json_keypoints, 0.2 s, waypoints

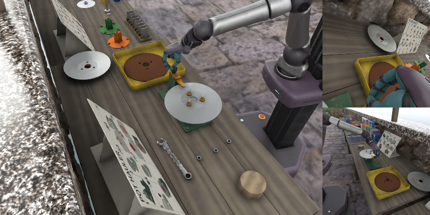R 658 -40 939, 2 0 -100, 79 -61 2, 0, tips 23 45 120, 23 61 125, 9 60 126, -10 40 66, -21 39 60. Base. Camera 916 858 1674, -16 -66 -73, -98 22 1
{"arm": {"points": [655.4, -40.8, 1059.3, 650.2, -34.3, 939.1, 666.4, -46.7, 939.5], "thumb": [23.0, 45.1, 120.3], "index": [23.4, 60.9, 125.2], "middle": [8.9, 60.3, 125.5], "ring": [-10.3, 39.8, 65.8], "little": [-21.5, 38.6, 59.7]}, "base": [0.0, 0.0, 0.000]}

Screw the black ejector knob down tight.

{"arm": {"points": [655.2, -40.8, 1061.3, 635.1, -22.8, 940.8, 681.5, -58.2, 941.9], "thumb": [-4.7, 6.6, 123.2], "index": [23.5, 60.8, 125.2], "middle": [6.9, 60.2, 125.5], "ring": [-10.4, 39.8, 65.5], "little": [-21.1, 38.6, 59.7]}}
